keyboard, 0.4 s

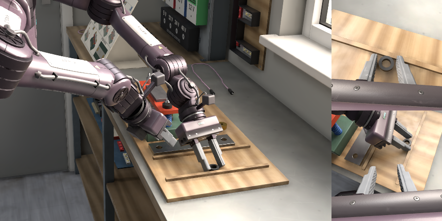R 14 579 1124, 48 73 48, 71 0 -71, 38. L 142 670 1161, 39 67 -63, -85 0 -52, 35. Base. Camera 698, 1 41 91, 100 -3 0

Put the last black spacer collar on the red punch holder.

L> x35
